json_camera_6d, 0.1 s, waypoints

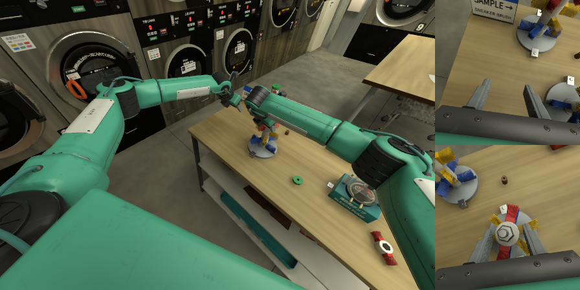R 229 -86 744, 43 34 83, 55 63 -54, 53. L 92 -198 854, 39 26 88, 72 52 -47, 58. Base. Camera 653, 0 -66 -75
{"right": {"position": [0.229, -0.086, 0.744], "rotation": [0.712, -0.697, -0.081, 0.554, 0.630, -0.545], "gripper": 0.053}, "left": {"position": [0.092, -0.198, 0.854], "rotation": [0.580, -0.815, -0.020, 0.715, 0.521, -0.466], "gripper": 0.058}, "base": [0.000, 0.000, 0.000]}

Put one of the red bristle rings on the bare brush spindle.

{"right": {"position": [0.228, -0.086, 0.743], "rotation": [0.711, -0.699, -0.076, 0.558, 0.626, -0.544], "gripper": 0.061}, "left": {"position": [0.092, -0.198, 0.854], "rotation": [0.581, -0.814, -0.020, 0.715, 0.522, -0.465], "gripper": 0.058}, "base": [0.000, 0.000, 0.000]}
